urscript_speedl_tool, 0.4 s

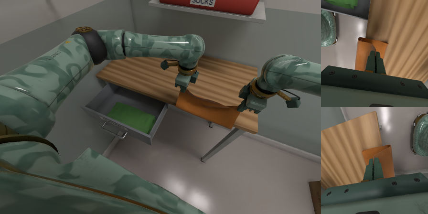R 329 408 286, 7 99 14, -43 16 -89, 2. L 105 407 392, 7 99 14, 43 -16 89, 2. Base. Head 26 54. Camera 1302, 0 81 58, 100 0 0

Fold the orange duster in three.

speedl(in_tool([0.001, -0.044, 0.091, -0.34, 0.01, -0.01]), a=5) # right
rq_move(247) # right
speedl(in_tool([0.002, 0.046, 0.089, 0.36, 0.00, 0.00]), a=5) # left
rq_move(247) # left
set_base([0.000, 0.000, 0.000])
set_head([0.00, 0.00])
